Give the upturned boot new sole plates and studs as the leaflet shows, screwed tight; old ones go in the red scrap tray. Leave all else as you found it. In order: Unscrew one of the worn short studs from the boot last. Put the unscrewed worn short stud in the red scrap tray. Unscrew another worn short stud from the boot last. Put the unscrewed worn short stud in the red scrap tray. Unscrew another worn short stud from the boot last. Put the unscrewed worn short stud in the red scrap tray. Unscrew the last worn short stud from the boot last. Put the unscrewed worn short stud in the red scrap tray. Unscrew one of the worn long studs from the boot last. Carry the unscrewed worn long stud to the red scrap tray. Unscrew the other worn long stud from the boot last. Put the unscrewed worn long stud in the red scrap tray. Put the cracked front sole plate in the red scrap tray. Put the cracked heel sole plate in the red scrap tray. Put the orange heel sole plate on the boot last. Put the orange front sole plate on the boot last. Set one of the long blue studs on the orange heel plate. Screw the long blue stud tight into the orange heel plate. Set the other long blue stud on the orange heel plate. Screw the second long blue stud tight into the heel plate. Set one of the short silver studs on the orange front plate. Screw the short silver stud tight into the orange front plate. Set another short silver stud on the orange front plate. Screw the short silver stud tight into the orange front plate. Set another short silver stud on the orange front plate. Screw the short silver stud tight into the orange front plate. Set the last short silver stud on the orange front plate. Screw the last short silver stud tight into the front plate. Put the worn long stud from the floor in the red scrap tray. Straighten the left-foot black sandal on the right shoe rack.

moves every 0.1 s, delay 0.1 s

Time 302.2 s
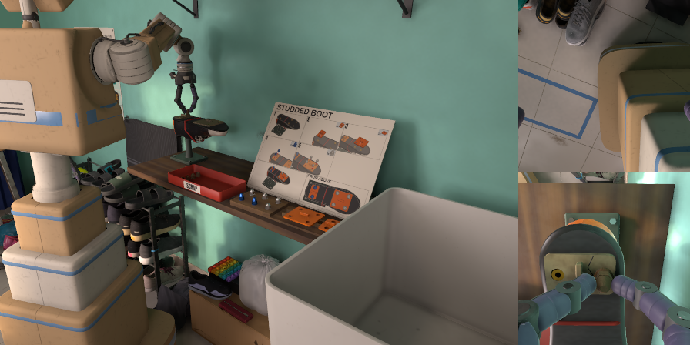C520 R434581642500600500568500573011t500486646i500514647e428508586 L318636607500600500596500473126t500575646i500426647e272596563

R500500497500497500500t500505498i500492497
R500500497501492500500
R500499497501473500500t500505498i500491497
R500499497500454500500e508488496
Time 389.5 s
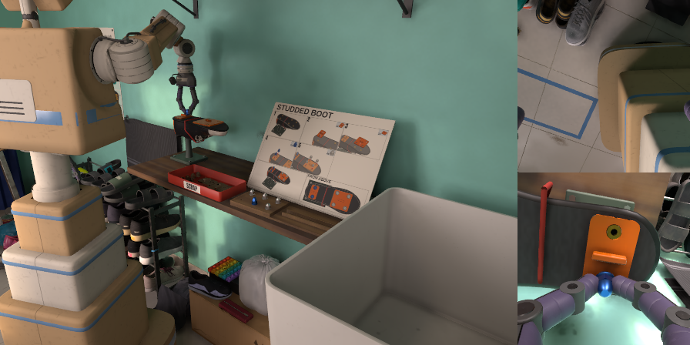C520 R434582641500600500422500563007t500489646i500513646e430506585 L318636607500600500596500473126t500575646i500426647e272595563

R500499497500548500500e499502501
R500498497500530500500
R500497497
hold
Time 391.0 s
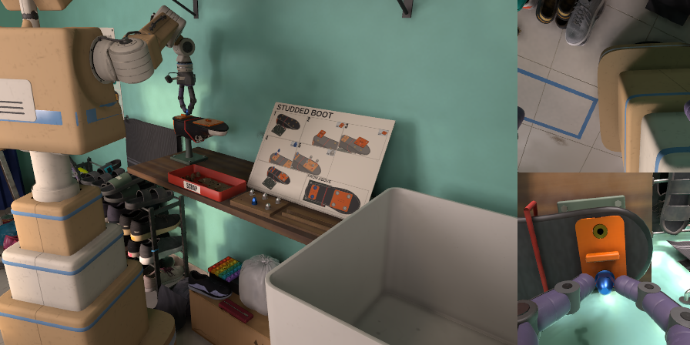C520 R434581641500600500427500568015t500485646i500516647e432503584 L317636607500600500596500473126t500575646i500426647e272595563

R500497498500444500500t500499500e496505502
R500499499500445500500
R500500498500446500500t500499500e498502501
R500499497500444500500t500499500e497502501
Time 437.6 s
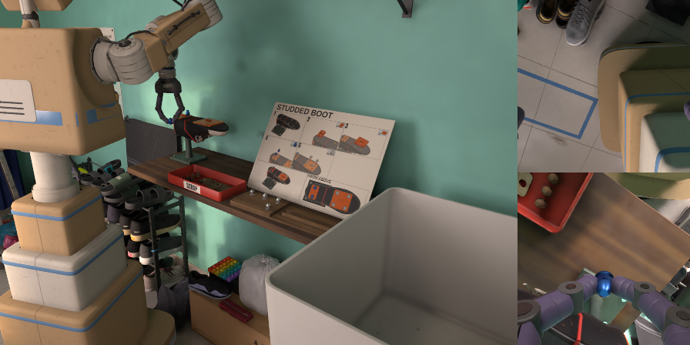C520 R425582602500600499402500518008t500488645i500512646e459492569 L318636607500600500596500473126t500575646i500426647e272595563

R506492552501493500500e466504518
R514497547501494500500e470511518
R514501537501495500500
R511506525
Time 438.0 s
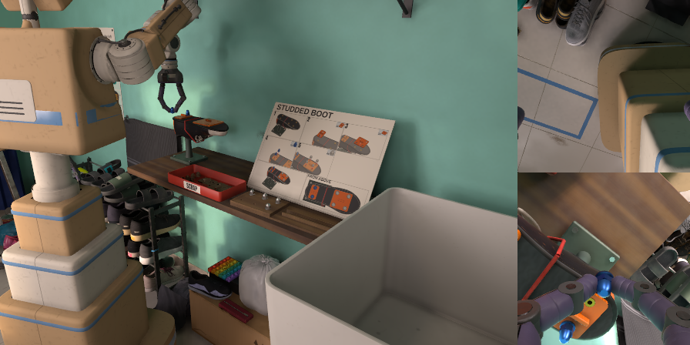C520 R424577626500600499400500506008t500488645i500512646e443492577 L318636607500600500596500473126t500575646i500426647e272595563

R506509513
R504507505
R502502500
R501500498501500500500
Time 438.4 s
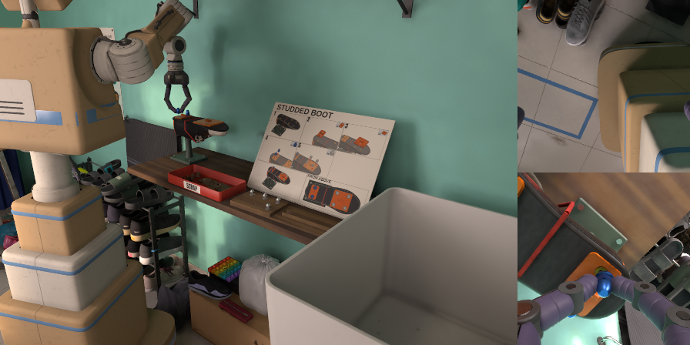C520 R427580634500600499400500504008t500488645i500512646e437497581 L318636607500600500596500473126t500575646i500426647e272595563

hold
R500500498
R501502498
R501504498
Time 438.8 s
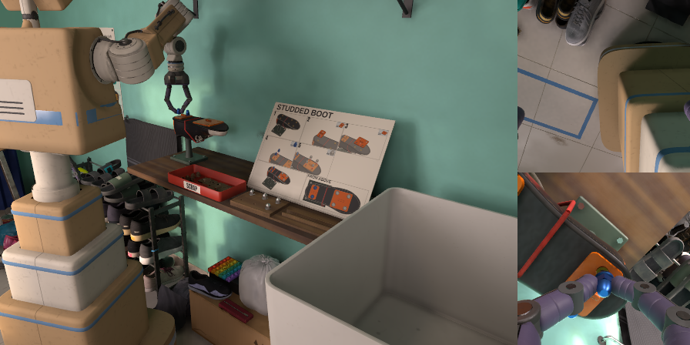C520 R427580634500600500400500504008t500488645i500512646e438497581 L318636607500600500596500473126t500575646i500426647e272595563

R501505498
R501505498
R501503498501504500500
R500500498501510500500
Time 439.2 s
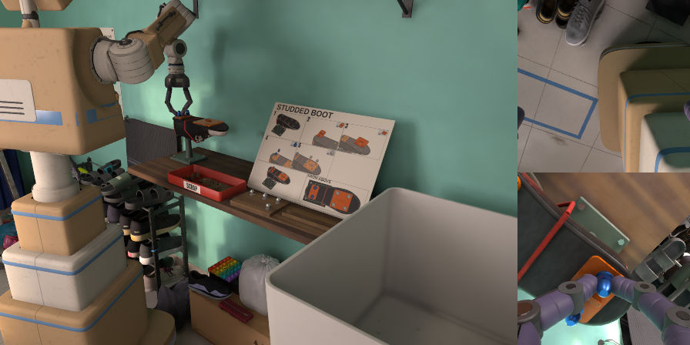C520 R427582634500600500400500504008t500488645i500512645e439498581 L318636607500600500596500473126t500575646i500426647e272595563

R500500498500526500500
R500500498500542500500
R500500498500550500500e499508503
R500500498500551500500e498504502
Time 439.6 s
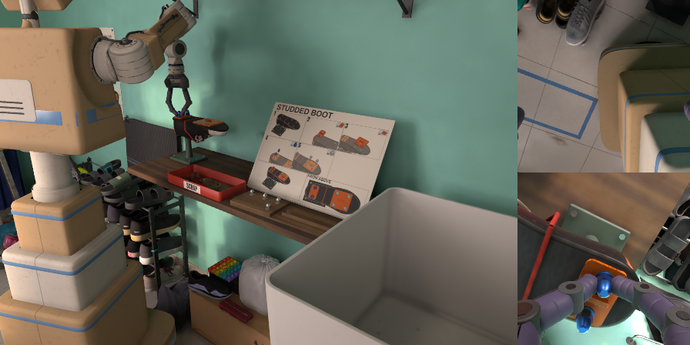C520 R427582634500600500408500539008t500488645i500512645e440500581 L318636607500600500596500473126t500575646i500426647e272595563

R500500498500552500500e497502502
R500499498500549501500e498501501
R500498498500531501500
R500497498500512500500
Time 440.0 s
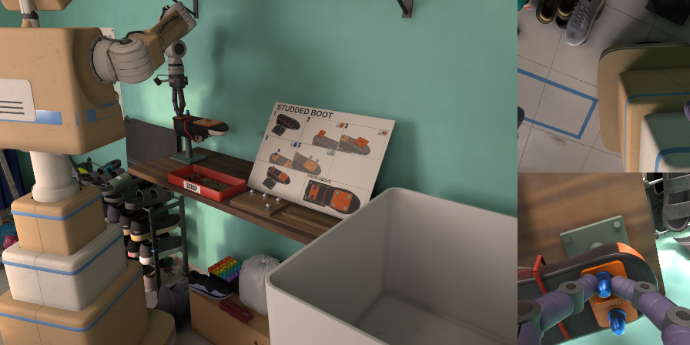C520 R427582634500600500458500591008t500488645i500512646e440500581 L318636607500600500596500473126t500575646i500426647e272595563

hold
hold
Rt500515493i500478490
R500497498500499500500t500505498i500492497
R500497498500496500500t500499500i500501500
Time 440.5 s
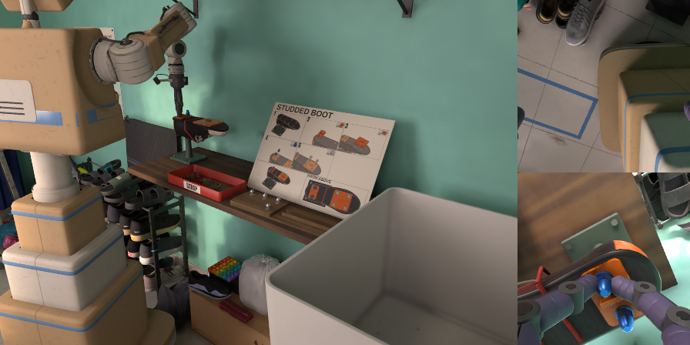C520 R427582634500600500467500595008t500488645i500512646e440500581 L318636607500600500596500473126t500575646i500426647e272595563

R500497498500489500500t500498500i500502500
R500497498500472500500
R500497499500455500500e495490497
R500496499500446500500
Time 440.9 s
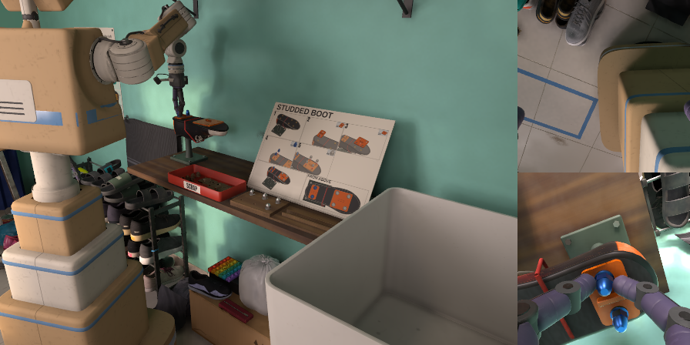C520 R427582634500600500449500586013t500486646i500515646e440499581 L318636607500600500596500473126t500575646i500426647e272595563

R500496498500444500500i500499499e497495499
R500498498500444500500e499501501
R500499499500444501500e499502501
R500499499500445500500t500499500e498502501
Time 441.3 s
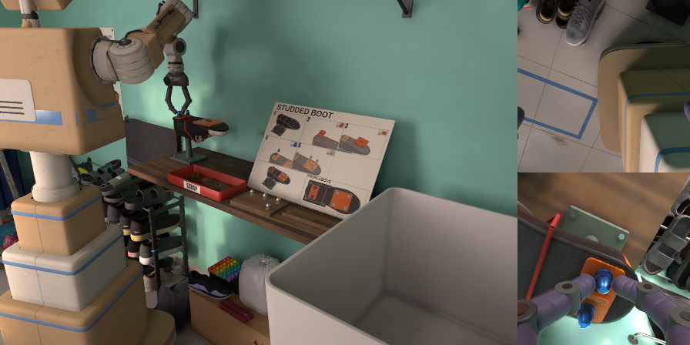C520 R427581634500600500403500523013t500485646i500514646e439496580 L318636607500600500596500473126t500575646i500426647e272595563

R500498498500445500500i500501501e499503501
R500499498500444500500
R500499498500445500500e498502501
R500499499501444500500t500499500i500501500
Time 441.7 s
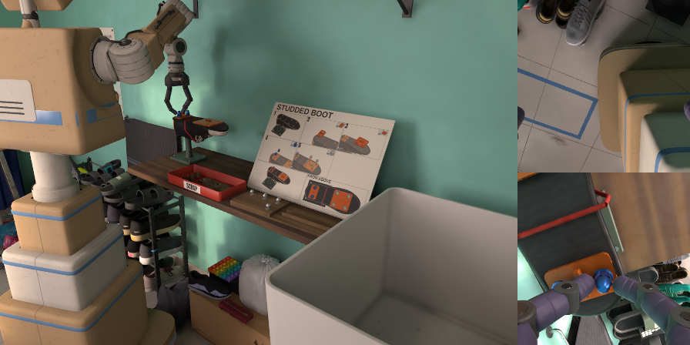C520 R427581634500600500416500445014t500484646i500515646e439496580 L318636607500600500596500473126t500575646i500426647e272595563

R500499499500445500500e498502501
R500498498500445500500e498503502
R500499498500444500500e499504502
R500499498500443500500
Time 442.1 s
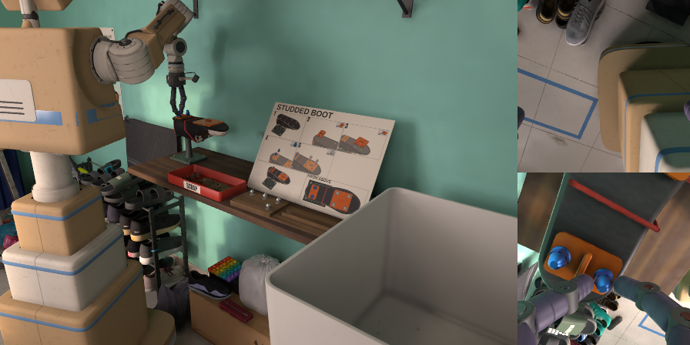C520 R427581634500600500482500402016t500484646i500516646e438496580 L318636607500600500596500473126t500575646i500426647e272595563

R500499498500444500500e498502501
R500499499501444500500
R501499499501445500500e500502501
R500498498500445500500e499504502
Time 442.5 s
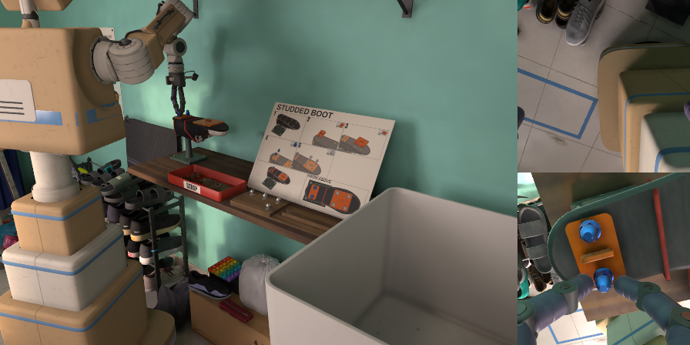C520 R427581634500600500552500415016t500483646i500516646e438496580 L318636607500600500596500473126t500575646i500426647e272595563

R500499498500444500500
R500499499500445500500e497503502
R500499498500448500500
R500500498500468500500
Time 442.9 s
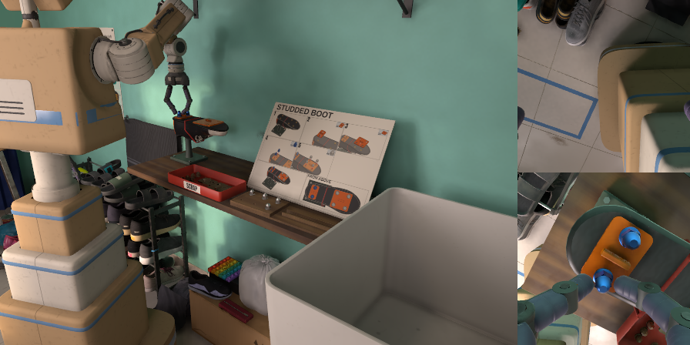C520 R427581634500600500600500490016t500483646i500516646e438496580 L318636607500600500596500473126t500575646i500426647e272595563

R500499498500488500500
hold
hold
hold
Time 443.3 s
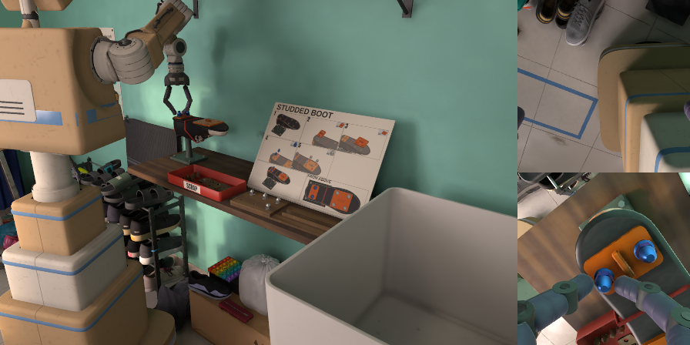C520 R427581634500600500598500519016t500483646i500516646e438495580 L318636607500600500596500473126t500575646i500426647e272595563

hold
hold
R501499497
hold
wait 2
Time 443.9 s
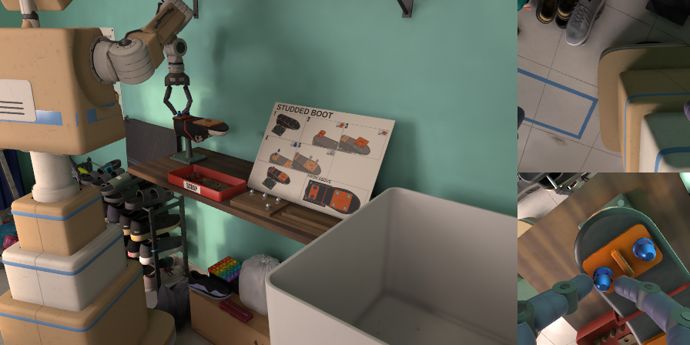C520 R427581633500600500598500519016t500483646i500516646e439495580 L318636607500600500596500473126t500575646i500426647e272595563

Rt500504500i500496500
hold
R500499498500501500500t500504500i500496500
Rt500501500i500500501
R501499499500503500500t500506498i500491497
R501499499500508500500t500512495i500482492
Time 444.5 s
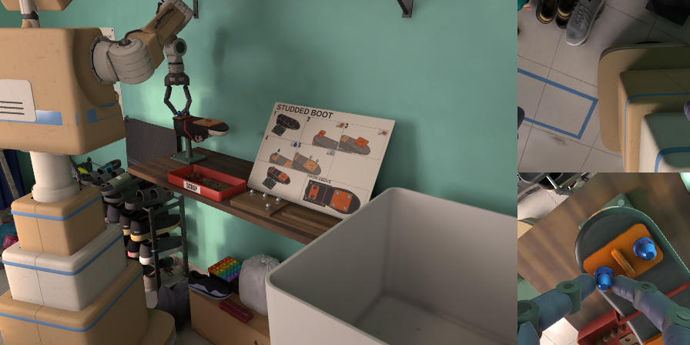C520 R427581633500600500598500518012t500486646i500514647e439495580 L318636607500600500596500473126t500575646i500426647e272595563

R500499499500527500500t500516492i500477488
R500499499501546500500i500479489
R500499499501556500500t500516493i500479489
R501499499500558500500
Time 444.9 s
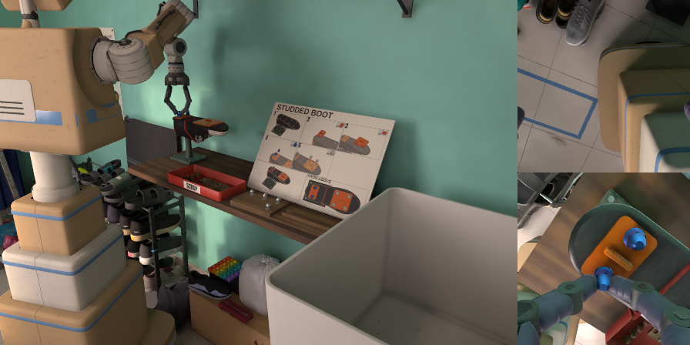C520 R427581633500600500598500481007t500488645i500511646e439497580 L318636607500600500596500473126t500575646i500426647e272595563

R501499499500557500500e497505503
R501499499500557500500
R502499498500558500500e497501502
R502499498500557500500e497499501
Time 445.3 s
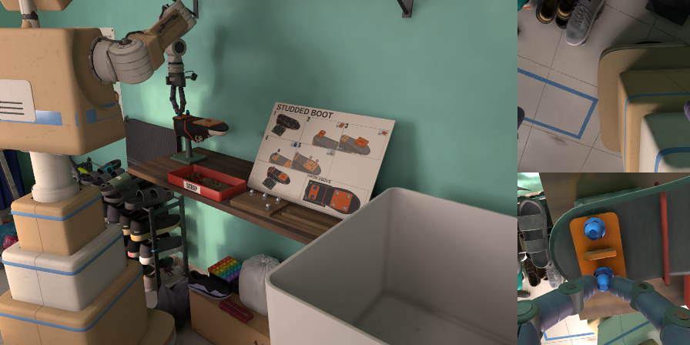C520 R427581633500600500560500420006t500488645i500511646e440500581 L317636607500600500596500473126t500575646i500426647e272595563

R502499498500558499500e497500501
R502499498500558500500e498501501
R502499497500557500500e497501502
R502499497499558500500e497501501
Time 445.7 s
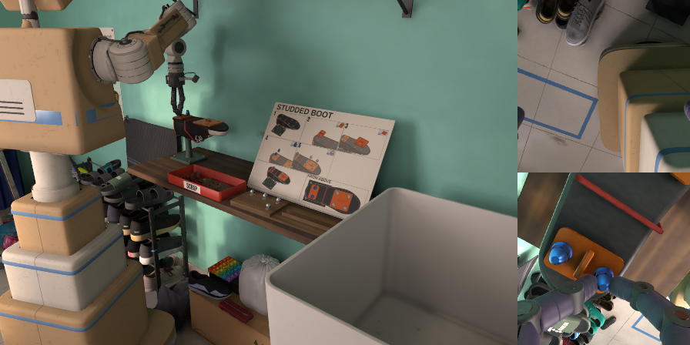C520 R427581634500600500469500405006t500488645i500511646e440499581 L317636607500600500596500473126t500575646i500426647e272595563

R502499497499559500500e497501501
R502499496500557500500e498500501
R502499496500557500500e499501501
R501499496499557500500e498503501
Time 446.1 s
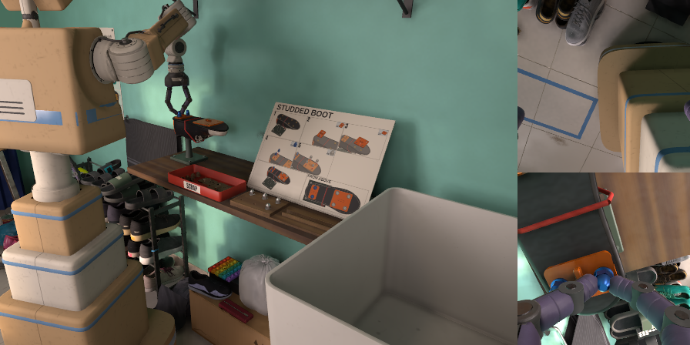C520 R427581634500600501408500461006t500488645i500511646e440499581 L317636607500600500596500473126t500575646i500426647e272595563

R501499496499559500500e497502501
R501499496500558500500e498501501
R500499496500557500500e499502501
R500499496500557501500e498502502
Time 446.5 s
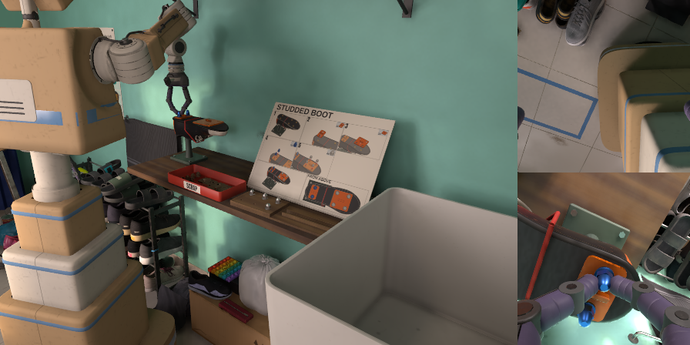C520 R427581634500600500405500533006t500488645i500511646e440499581 L318636607500600500596500473126t500575646i500426647e272595563

R499499496500558501500e498501501
R499499496500557500500e497500501
R499499497500558500500e496502502
R499499497500557501500i500477489e498503502
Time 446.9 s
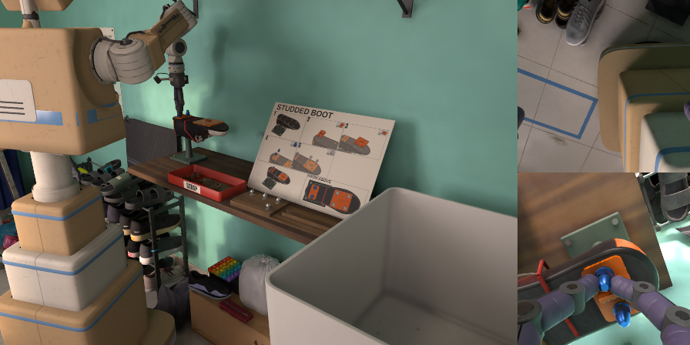C520 R428581634500600501462500592006t500489645i500512646e440499581 L318636607500600500596500473126t500575646i500426647e272595563

R499499498500558501500
R499499498500553500500
R499499498500533500500
R499499498500512500500
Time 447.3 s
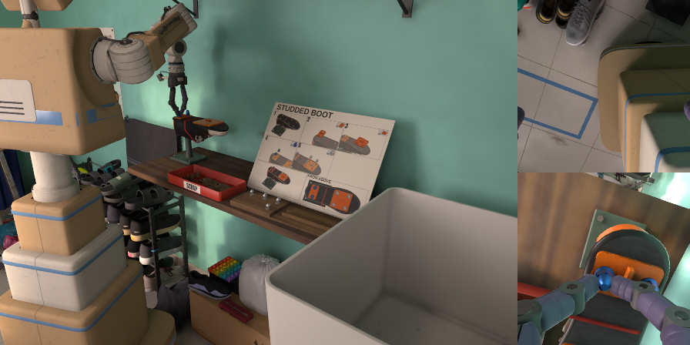C520 R428581633500600500552500586006t500489645i500512646e440502582 L318636607500600500596500473126t500575646i500426647e272595563

hold
hold
Rt500510496i500482492
R500499499500498500500t500503499i500494498
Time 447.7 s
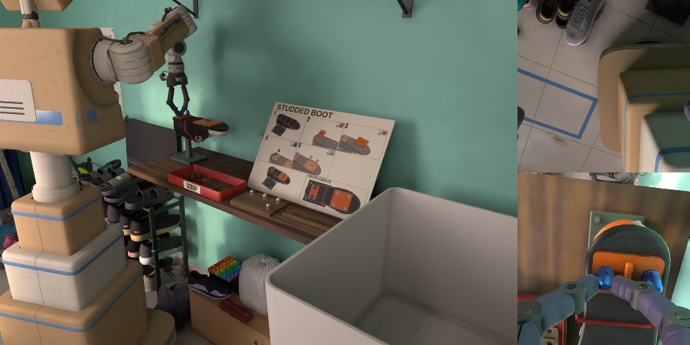C520 R427581633500600500561500579006t500489645i500512646e440502582 L318636607500600500596500473126t500575646i500426647e272595563

R500499499500495500500t500499500i500501500
R499499498500490500500t500497500i500503500
R499499498500472500500e498493498
R500498499500453500500
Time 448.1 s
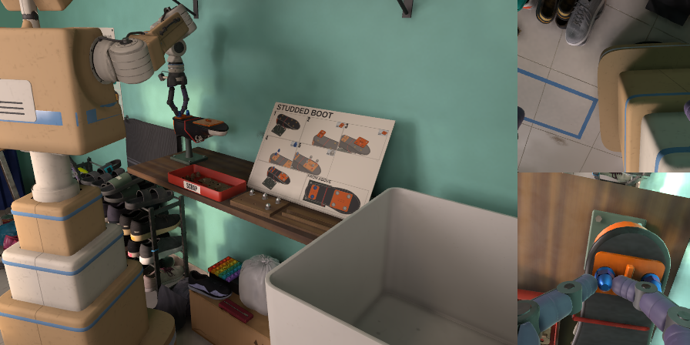C520 R427581633500600500550500586012t500486646i500515646e440502582 L318636607500600500596500473126t500575646i500426647e272595563

R500498498500445500500
R500498498500443501500
R501498498500443501500
R501499498501444500500
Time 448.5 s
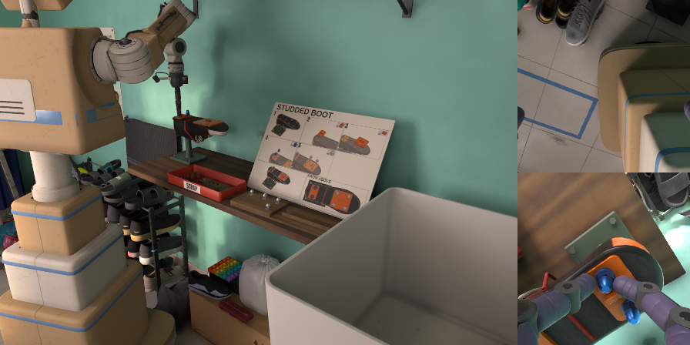C520 R427581633500600500472500596013t500485646i500515646e439498581 L318636607500600500596500473126t500575646i500426647e272595563

R500499498500444500500e497499500
R500499499500444500500e497503502
R500499499500442500500e499505502
R500499498500442500500
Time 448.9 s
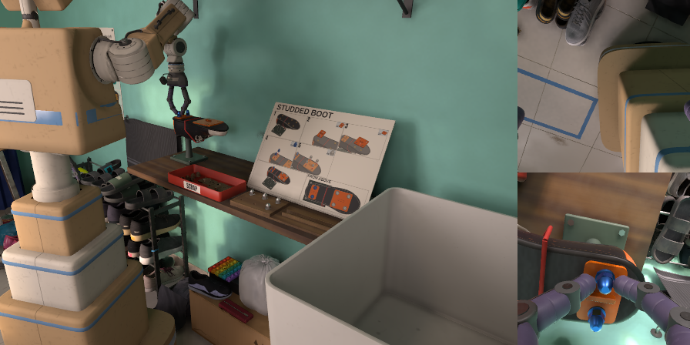C520 R427581633500600500410500544014t500485646i500515646e439496580 L318636607500600500596500473126t500575646i500426647e272595563

R500499498500442500500t500499500i500501500e498502501
R500498499500442500500t500498500e499503501
R500499499500444500500e498503502
R500499498500444500500e499502501
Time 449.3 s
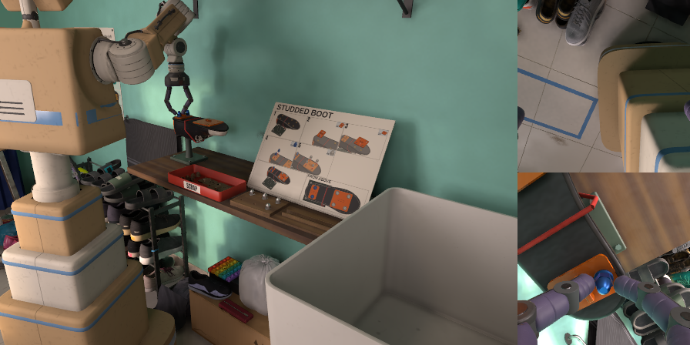C520 R427581633500600500408500462015t500484646i500516646e439496580 L318636607500600500596500473126t500575646i500426647e272595563

R500499498500443500500e499502501
R500499498500443500500
R500499499500441500500e498501500
R500499499501442500500e499502501
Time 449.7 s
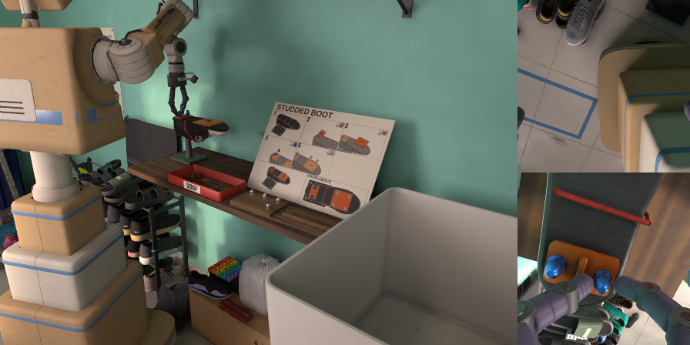C520 R427581633500600499467500406016t500484645i500516646e439496580 L318636607500600500596500473126t500575646i500426647e272595563

R500499498500443500500e499503501
R500498498500443500500e498502501
R500499498500443500500e498501501
R500499499500442500500e498501501
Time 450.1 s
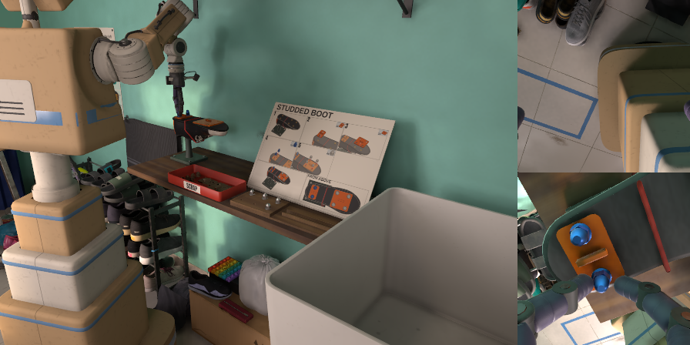C520 R427581633500600500549500413016t500483646i500516646e439496580 L318636607500600500596500473126t500575646i500426647e272595563

R500499499500443500500e498502501
R500499498500443500500e499503501
R500499498500444500500e499502501
R500499499500447500500
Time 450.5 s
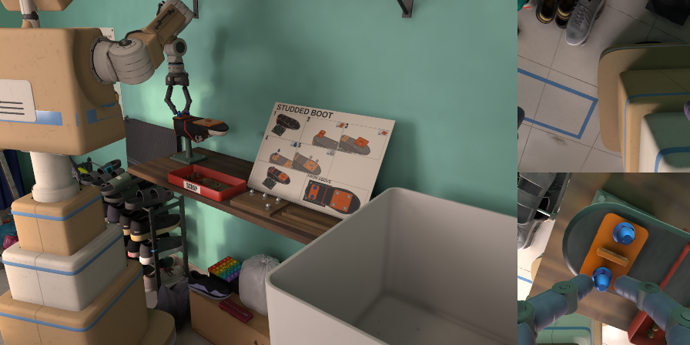C520 R427581633500600500598500478016t500483646i500516646e439496580 L318636607500600500596500473126t500575646i500426647e272595563

R500499499500465500500
hold
hold
hold
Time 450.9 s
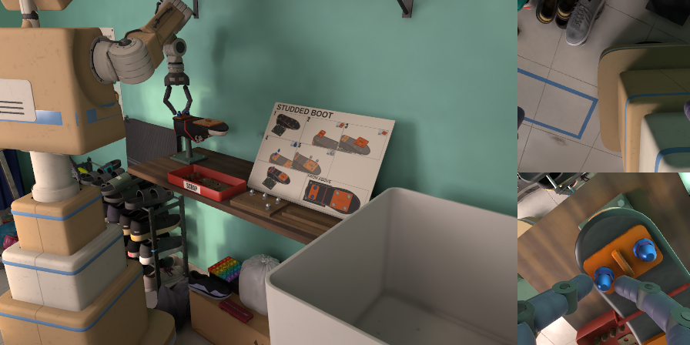C520 R427581633501600500598500519016t500483646i500516646e438495580 L318636607500600500596500473126t500575646i500426647e272595563

Rt500504500i500496500
hold
Rt500504500i500496500
R500499498500501500500t500499500i500499500
R500499498500503500500t500505498i500492497
R500499499500508500500
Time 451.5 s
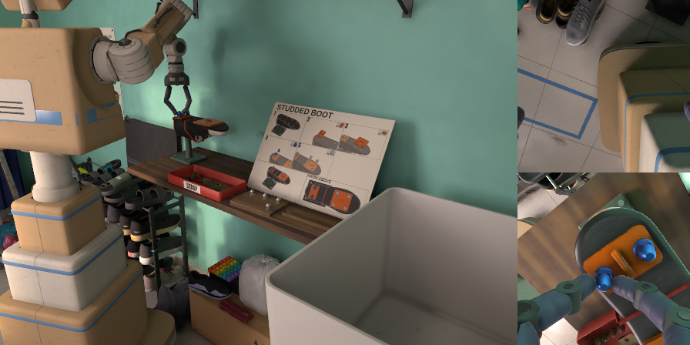C520 R427581633500600500598500518012t500486646i500514647e438495580 L318636607500600500596500473126t500575646i500426647e272595563

R500499499501527500500i500492497
R500499498501546500500
R501499498500555500500
R501499499500557500500t500505498
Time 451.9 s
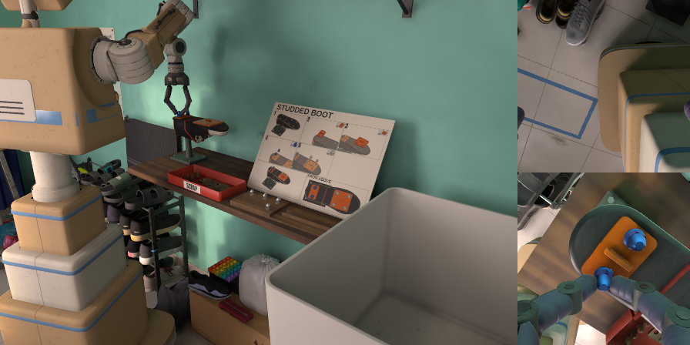C520 R427581633500600500598500481008t500487645i500512646e439497580 L318636607500600500596500473126t500575646i500426647e272595563

R501499499500557500500t500506498i500492497e499507503
R500499498500557500500t500507498i500491497e497503502
R501499498500558500500t500508497i500490496e498502501
R501499498500557500500t500509496i500489495e498501501
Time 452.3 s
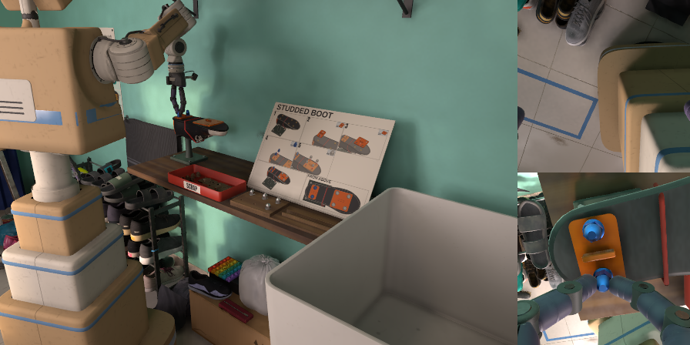C520 R427581633500600500550500413008t500487645i500511646e440499581 L318636607500600500596500473126t500575646i500426647e272595563

R501499498500558500500t500510496i500487495e498501501
R501499498500557500500i500486494e498501501
R501499498500557500500t500511495i500485493e498502501
R501499498500557500500t500512495i500484493e498501501
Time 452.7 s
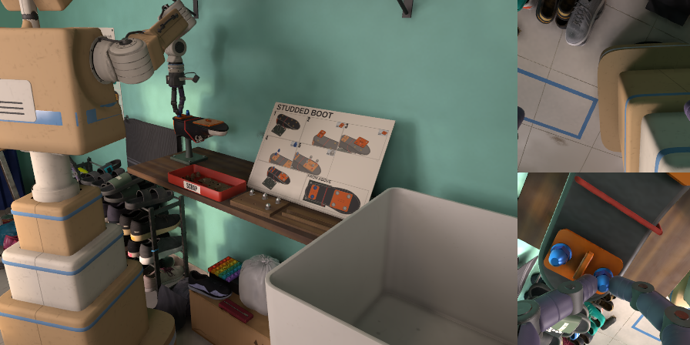C520 R427581634500600500469500405007t500488645i500511646e440499581 L317636607500600500596500473126t500575646i500426647e272595563

R501499497500557500500t500513495i500482492e498500501
R501499497500557500500t500513494i500481491e498501501
R501499497500557500500t500514493i500480490e498501501
R501499497500557500500t500515493i500478489e497502502
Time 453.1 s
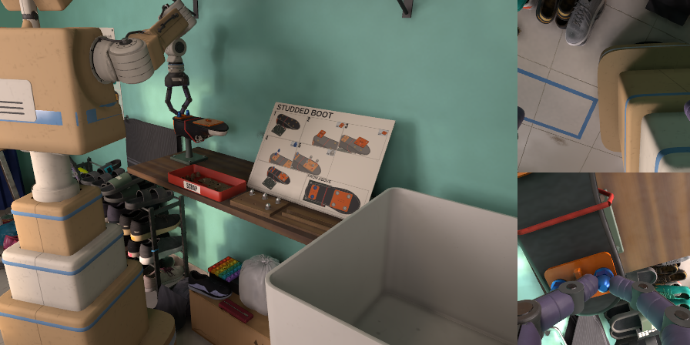C520 R427581634500600500413500451006t500488645i500511646e440499581 L317636607500600500596500473126t500575646i500426647e272595563

R501499497500557500500e497502502
R500499497500558500500e497503502
R500499497500557501500e499502501
R500499497500556501500e498501501
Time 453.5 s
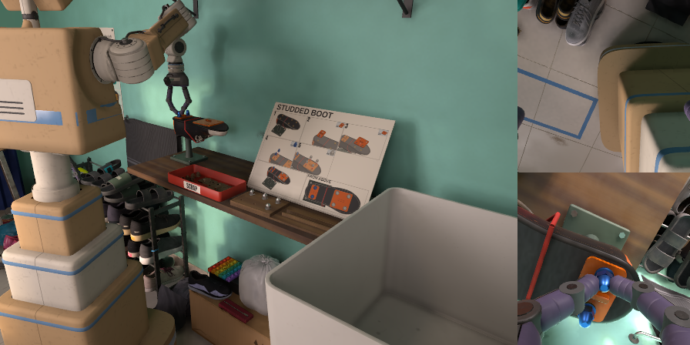C520 R427581634501600500410500543006t500489645i500511646e440499581 L318636607500600500596500473126t500575646i500426647e272595563

R500499497500557500500e497501501
R500499497500559500500e496501502
R500499497500558500500e497502502
R500499497500557500500e497503502
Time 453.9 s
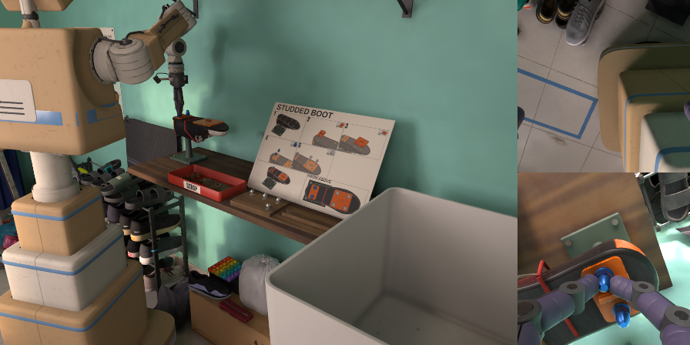C520 R427581634500600500462500592006t500489645i500511646e440499581 L318636607500600500596500473126t500575646i500426647e272595563

R500499498500557501500
R500499498500553501500
R500499498500533500500
R500499498500512500500
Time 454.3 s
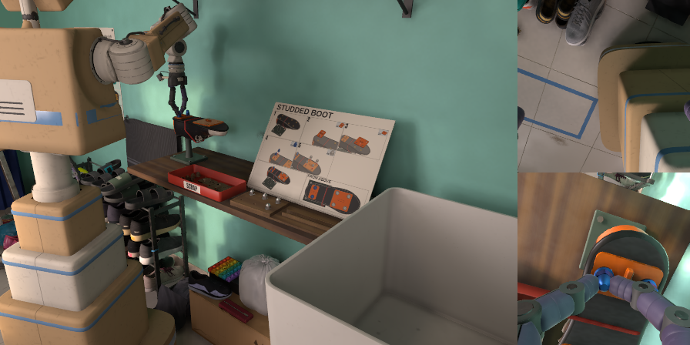C520 R427581634500600500552500586006t500489645i500511646e441502582 L318636607500600500596500473126t500575646i500426647e272595563

Rt500512495i500482492
Rt500507497i500488495
Rt500504498i500493497
Rt500502499i500497499
R500499498500499500500t500499500i500501500
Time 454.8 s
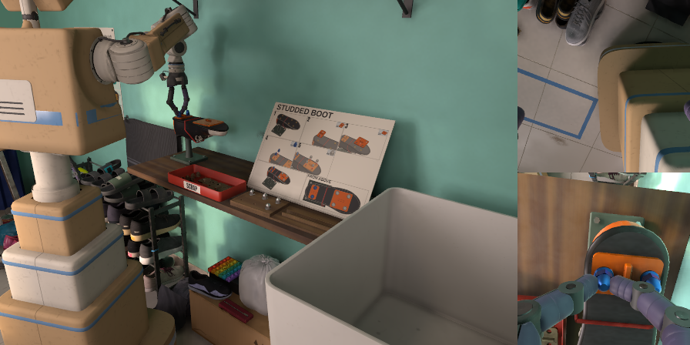C520 R427581634500600500560500580007t500488645i500511646e441502582 L318636607500600500596500473126t500575646i500426647e272595563

R500499498500496500500t500498500i500503500
R500499498500490500500t500498500
R500499498500472500500e496493499
R499498498500453500500
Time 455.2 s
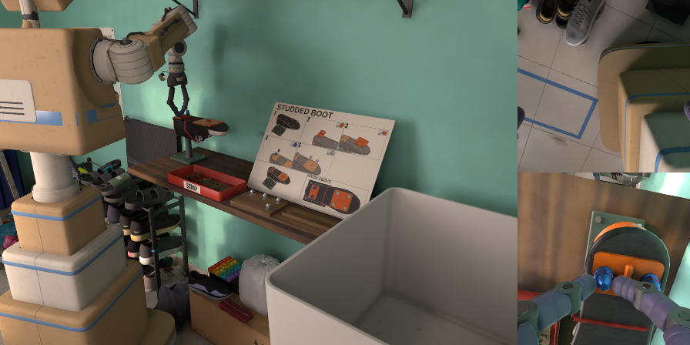C520 R427581634500600500550500586012t500486646i500514646e440502582 L318636607500600500596500473126t500575646i500426647e272595563

R499498498501445500500t500499500
R500499498501443500500
R501499499500443500500
R500498499500442500500
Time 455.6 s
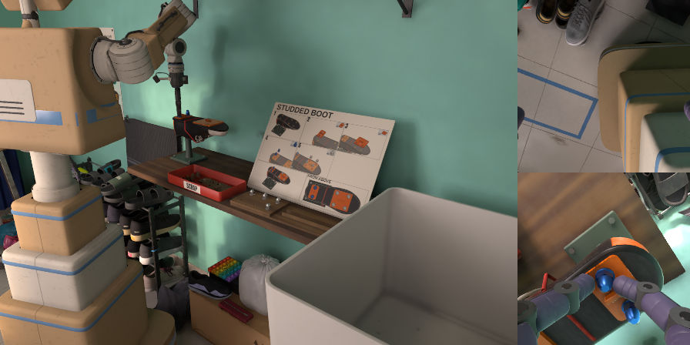C520 R427581633500600500473500596014t500485646i500515646e440498580 L318636607500600500596500473126t500575646i500426647e272595563

R500498498500443500500i500501500e497498500
R500498498500442500500t500499500e499502501
R500499498500442500500e499504502
R500499499500442500500
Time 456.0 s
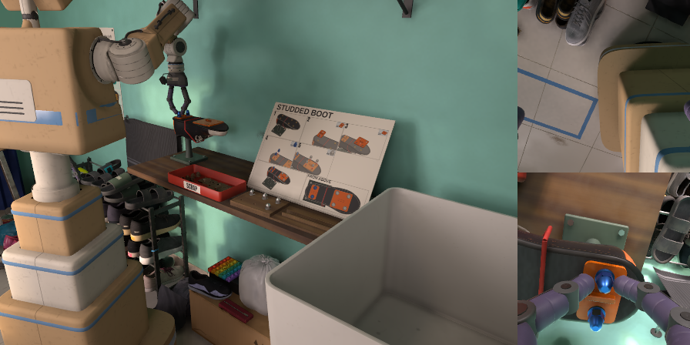C520 R427581633500600500410500543015t500484646i500516646e439496580 L318636607500600500596500473126t500575646i500426647e272595563

R500499499500443500500e498502501
R500499498500444500500e499504502
R500499498500443500500e499504502
R500499499500443500500
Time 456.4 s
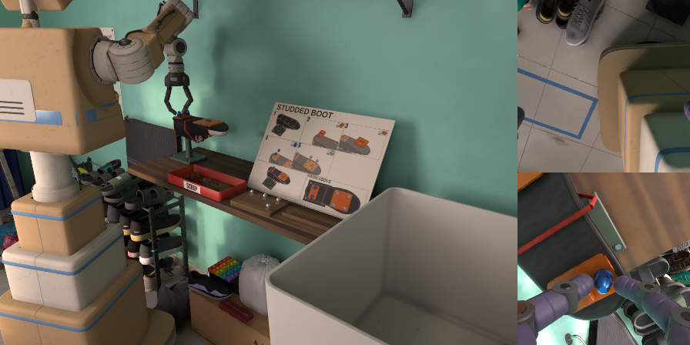C520 R427581633500600500407500462016t500484646i500516646e439496580 L318636607500600500596500473126t500575646i500426647e272595563

R500499498500442500500e498502501
R500499498500443500500
R500499499500442500500e499503501
R500498499501442500500
